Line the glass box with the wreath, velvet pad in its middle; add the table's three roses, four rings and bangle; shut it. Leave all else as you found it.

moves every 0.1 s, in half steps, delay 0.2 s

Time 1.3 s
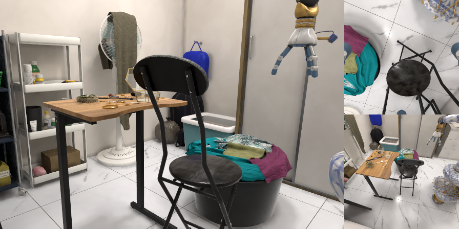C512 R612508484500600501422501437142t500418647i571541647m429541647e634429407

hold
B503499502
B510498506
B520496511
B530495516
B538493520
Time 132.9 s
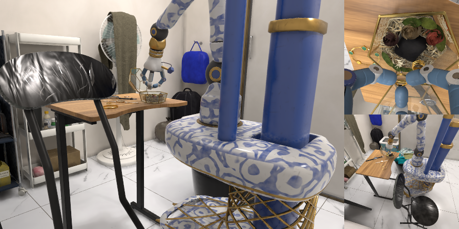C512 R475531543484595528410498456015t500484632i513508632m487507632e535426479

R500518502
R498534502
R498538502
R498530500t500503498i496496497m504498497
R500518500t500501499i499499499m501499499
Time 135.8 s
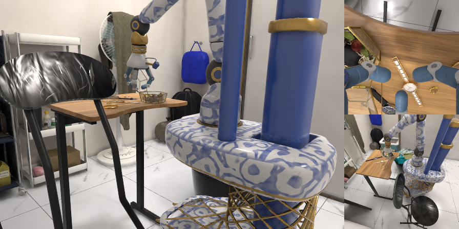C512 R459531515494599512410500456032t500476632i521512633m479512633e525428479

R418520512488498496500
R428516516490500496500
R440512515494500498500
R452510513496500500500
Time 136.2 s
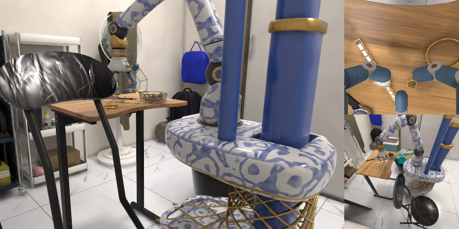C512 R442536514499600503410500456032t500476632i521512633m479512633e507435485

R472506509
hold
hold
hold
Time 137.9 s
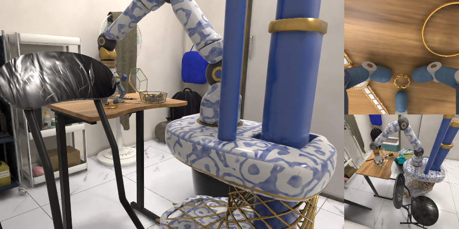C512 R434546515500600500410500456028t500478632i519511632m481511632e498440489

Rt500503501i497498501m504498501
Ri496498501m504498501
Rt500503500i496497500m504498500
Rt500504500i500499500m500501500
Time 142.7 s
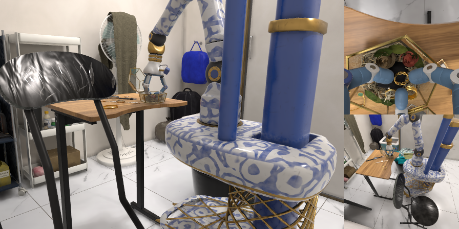C512 R476539536490599494403489481023t500480632i517510632m483509632e525429488

R500476502t500498500i502501500m497502501
R502454508500504500500t500496500i504502500m494503501
R511442530500510498500m496502501
R517446556498516498500i502502501m499501501
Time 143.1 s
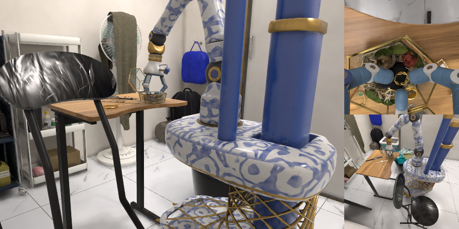C512 R476536536490599494402489481026t500479632i518510632m481511632e527428487

R526470581498522496500t500499501m501500500
R532496597498526496500
R534512605500532494500
R532514605500534494500
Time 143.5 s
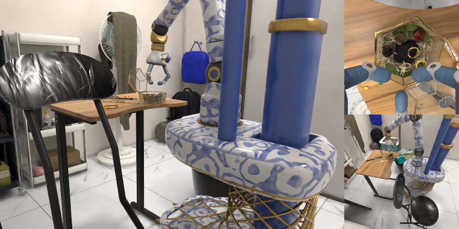C512 R480527549491599494401491494032t500476633i520512633m479512633e524430492

R518516606500536494500e455536563
R498514604502538496500e449544565
R458510587502538494500
R423506568502538494500
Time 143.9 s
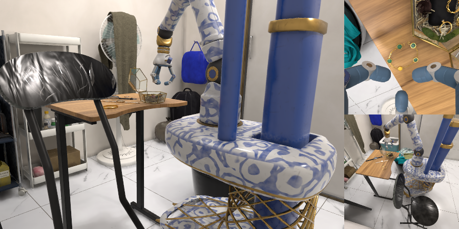C512 R485530571494600495402495519032t500475633i520512633m479512633e515438506

R401504552502540494500
R395502540504538496500
R390504524504536496500
R392506506504536498500
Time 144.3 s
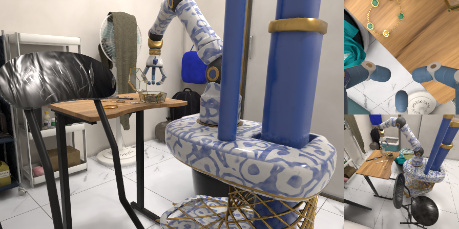C512 R470531585497600497411499546032t500475633i520512633m479512633e502450515

R409512472502532498500
R431518441502528498500
R452518427502522498500
R466516429502518500500
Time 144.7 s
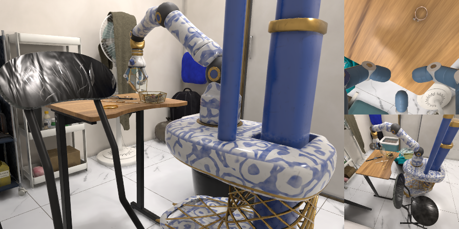C512 R450533583499600499424500566032t500476633i520512633m479512633e492457514

R477514436500514500500
R483512448500510500500
R491508472
R496502490
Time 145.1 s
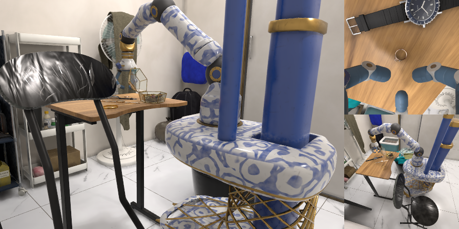C512 R443537569500600500433500574032t500476633i520512633m479512633e490453505

hold
hold
R502514500
R502528500
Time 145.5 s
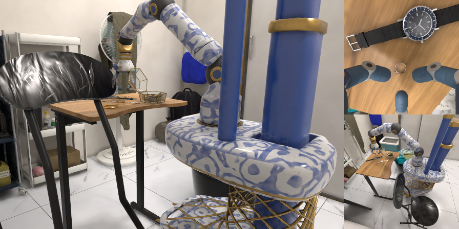C512 R442538567500600500434500575032t500476633i520512633m479512633e490452504

R502534500
R502532500
R500528500e488510498
R500520500
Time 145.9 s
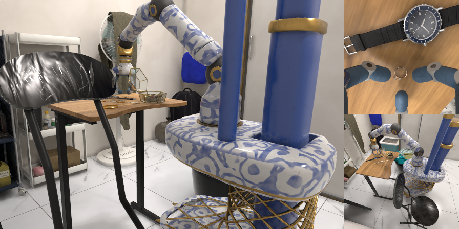C512 R443543566500600500434500575032t500476633i520512633m479512633e489454505

R500510500
Ri501500500
Rt500503500i498498500m502499500
Rt500505500i496497500m504498500
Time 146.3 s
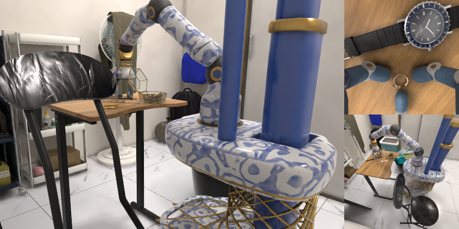C512 R442546567500600500434500575032t500476633i520512632m480512632e487455505

hold
Rt500504500i496498500m504498500
Ri496498501m503498501
Rt500503501m503498501
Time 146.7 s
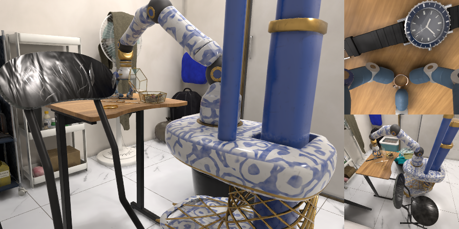C512 R442546567500600500434500575022t500481632i516509632m483510632e487455505

Rt500503501i496498501m503498501
Rt500504500i496498500m504498500
Rt500499500i500499500m504497500
Rt500501498i498498498m502499498
Rt500503498i495497497m504498497
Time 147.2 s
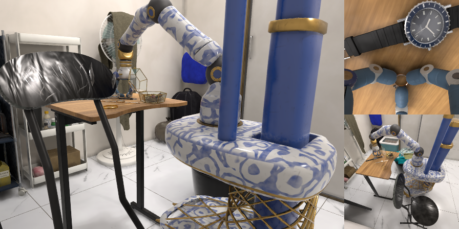C512 R442546567500600500434500575015t500483633i514508633m487507633e487455505

hold
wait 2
R502486500
R502466504
R506444518502496500500
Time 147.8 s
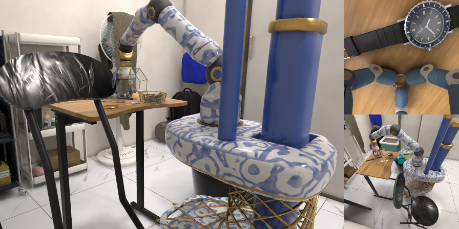C512 R443545567500600500434500575015t500484632i513507633m487507632e488455505

R513438536502494500500t500504497i494497496m505497497
R523450564502490500500
R536468583502486500500t500505497i493496495m506496496
R556486583504484500500
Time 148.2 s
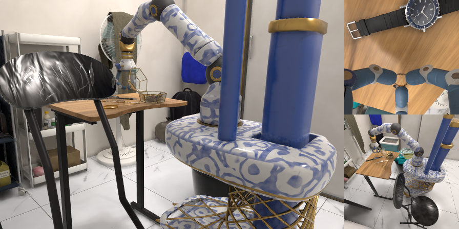C512 R445534574500600501431499572014t500484632i513508633m487507632e491454508

R573492564504484500500
R591496524504482500500
R600498490506480498500
R605498468506480498500
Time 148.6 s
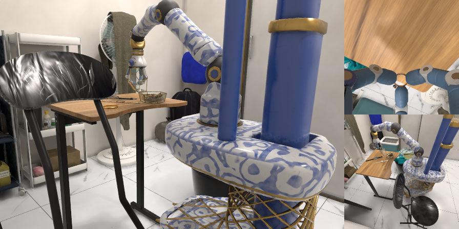C512 R459532587500600503423498563014t500484633i513508633m487507632e497453514

R601500460506480498500
R593500446504482498500
R577498430504482498500
R542496411504480496500
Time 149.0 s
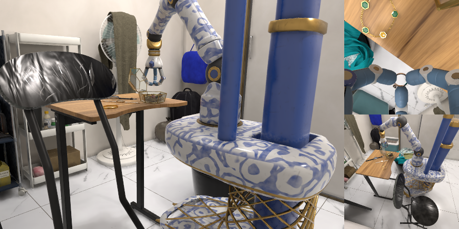C512 R480532579499600508414496551014t500484633i513507633m487507632e510439504

R508496398504482496500
R484498396502484496500
R476498404502486498500
R476496412500488498500
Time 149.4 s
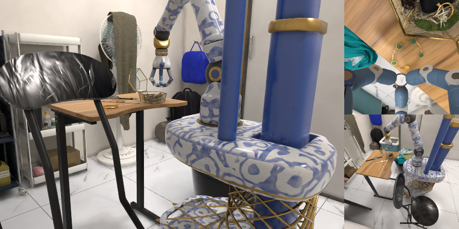C512 R485532560500599511408495540014t500484633i513507633m487507632e520431491

R478496422500492498500i493495495m506497497
R483498434500494498500
R485498448500496498500
R491498470
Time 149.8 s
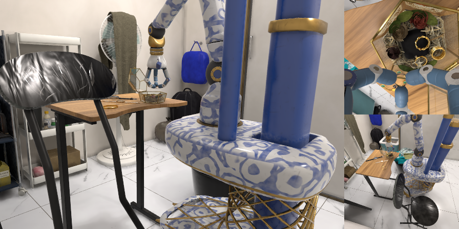C512 R481531544500599513406496533014t500484633i513507633m487507632e527428483

hold
hold
hold
R500518502
R498536502
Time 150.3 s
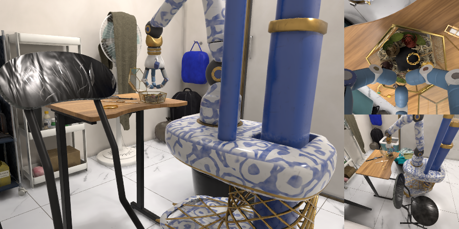C512 R480531540500599512405496532014t500484633i513507633m487507632e528427482

R498540502
R500530502t500504498i495496496m504498498
R500516500t500501499i498499498m502499499
R500506500t500499500i501500500m499500500
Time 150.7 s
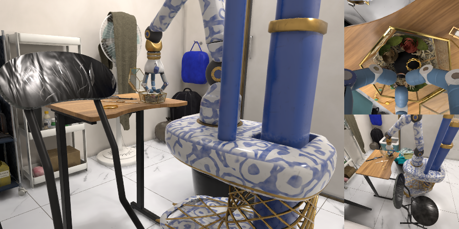C512 R479537540501599512405497532014t500484633i513507633m487507632e524428484

Rt500499500i501501501m499501500
Rt500498500i502502501m498502500
R500500500t500497500i503502501m497502500
Ri504502501
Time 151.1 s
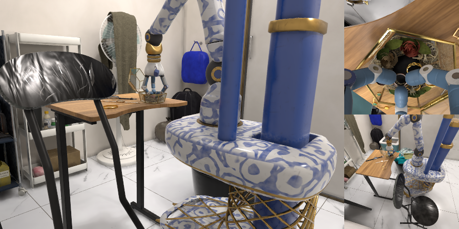C512 R479539540500599512405496532015t500483633i513507632m486508632e524429484

Ri505502501
Ri504502501
hold
Ri503502502
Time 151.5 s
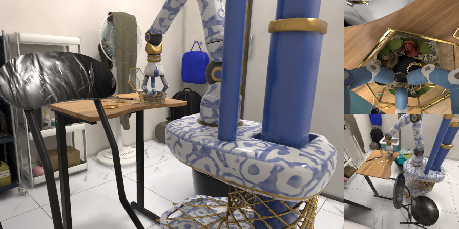C512 R479539540500599512405496532021t500480633i516509632m484509632e524429484

hold
hold
hold
Ri502501502
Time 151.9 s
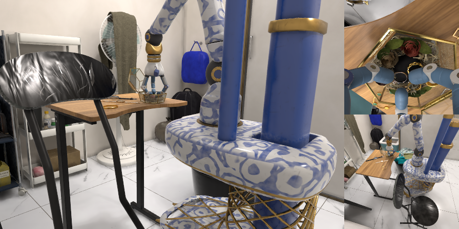C512 R479539540500599512405496532023t500480633i517510632m484509632e524429484

hold
hold
Ri502501502
R500498500t500502500i500500502m501500501
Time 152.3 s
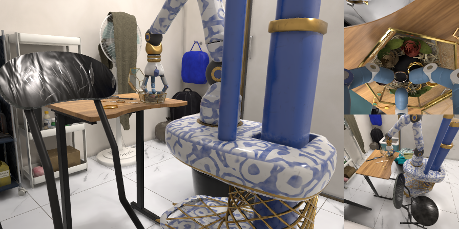C512 R479539540500599512405496532023t500480633i517510632m484509632e524429484

R500478498t500503499i497499499m503499499
R496458494500502500500t500505497i493496496m506496496
R483444476498504500500t500501500i499499499m499500500
R471446455498504500500t500499501m498501501
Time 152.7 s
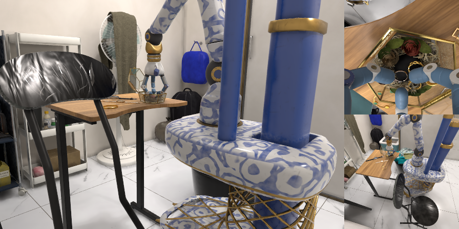C512 R479536540500599512406496533019t500482632i516509633m485509632e526428483

R457470431496506500500m497502502
R448496419494508500500
R442514413492508500500
R438518413492508502500
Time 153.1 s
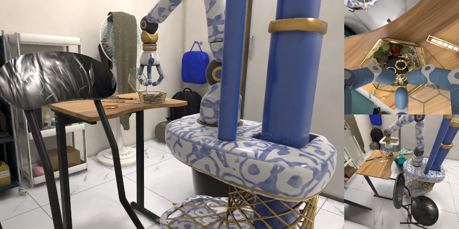C512 R472527529500599510407497537019t500482633i515509632m485509632e529427479

R430520421492508502500
R423518432492508502500
R417518446492508502500e434518493
R415518456494508500500
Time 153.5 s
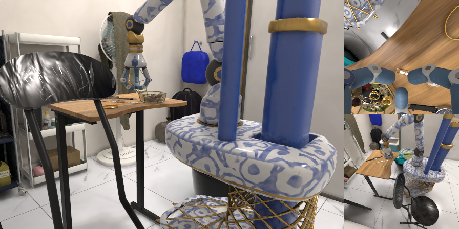C512 R459531511501600505409498542020t500482633i515509632m484509632e521428478

R423516466496506500500
R431516473496506502500
R441512475
R452510481498502502500
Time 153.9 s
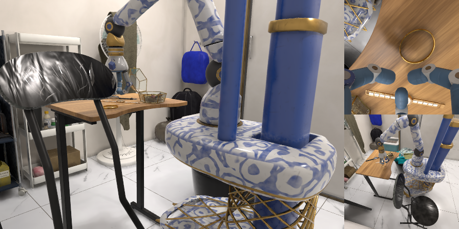C512 R442535502501600502412500547020t500482633i515509632m484509632e507433477

R472504489
hold
R500500500
hold
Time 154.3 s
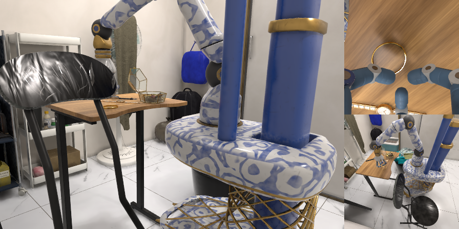C512 R434536498501600500412500548020t500482633i515509632m484509632e503436476

R500502502
R502514504
R502530504
R500536504
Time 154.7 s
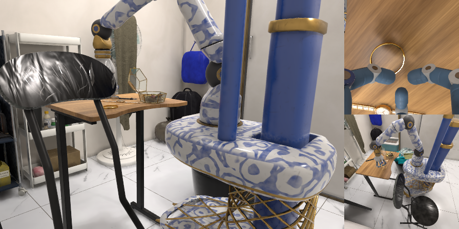C512 R434537499500600500412500548020t500482633i515509632m484509632e502436477

R500534504
R500528502
R502522500
R500512500
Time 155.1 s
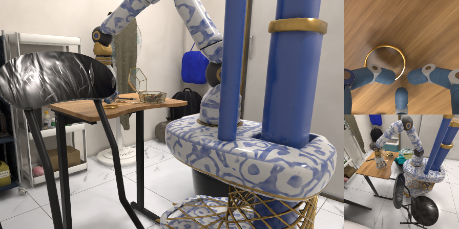C512 R434544500500600500412500548020t500482633i515509632m484509632e499438477

R500504500
hold
Rt500503501i498499501m502499501
Rt500505501i496498501m504498501
Rt500505500
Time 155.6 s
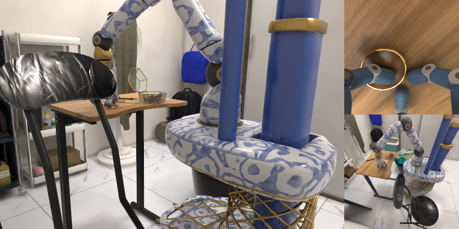C512 R434546499500600500412500548019t500482632i515509632m484509632e498438478

Rt500505500i496498500m504498500
Rt500504500i496498500m504498500
Rt500504500i496498500m504498500
Rt500502500i498499500m504498500
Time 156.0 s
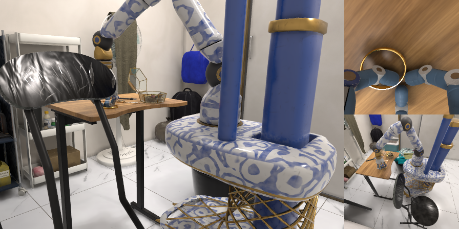C512 R434546500500600500412500548008t500489632i511506632m489506632e498438478

Rt500499500i500499500m500499500
Rt500503498i495497497m504497497
Rt500507495i491495493m508495493
Rt500509494i488493491m511493491
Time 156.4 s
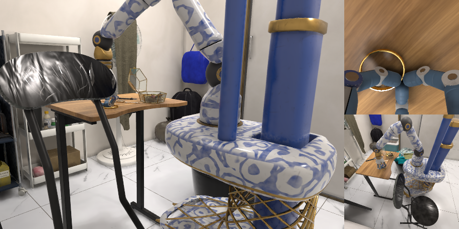C512 R434546500500600500412500548004t500490633i509505633m492505632e498438478

Rt500509494i490493491m508493492
Rm507493494
Ri490492491
Rm506492494
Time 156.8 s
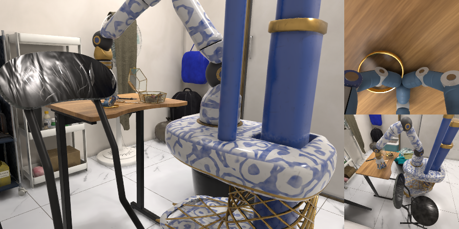C512 R434546499500600500412500548001t500491632i508505632m495505631e498438478

R500498500
R502482500
R504462502
R512444512
R526436521
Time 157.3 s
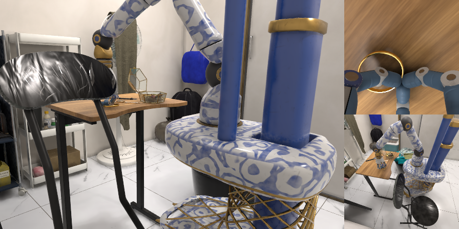C512 R435542500500600500412500548001t500491632i508505632m495505631e500437477

R549442539
R567458555
R577472562498492500500i490491491m505491494
R575480560498480500500
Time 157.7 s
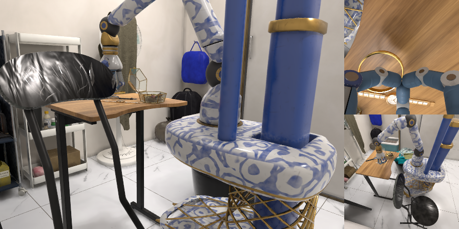C512 R444531507500600500412500548001t500491632i508505632m495505631e511432479

R559486549498458500500
R545490535498436502500
R535494527498424502500
R531494523498422502500
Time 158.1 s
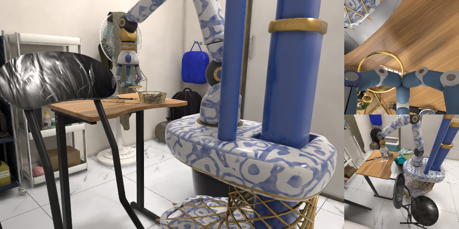C512 R456528518499600498402499522001t500491632i508505632m495505631e520429481

R526496521498422504500t500510493m504491495
R526494521498422504500
R524494521500422506500
R522494520500422506500
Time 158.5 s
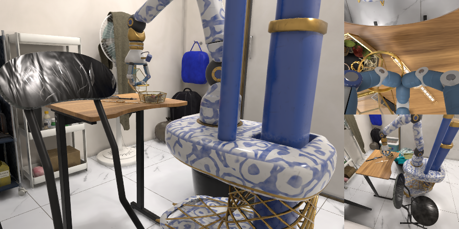C512 R463527523498600496406496467001t500491632i508505632m495505631e523428482

R524494519498424506500
R524496519498422506500
R526496521500422506500m503490495
R526498521500422508500
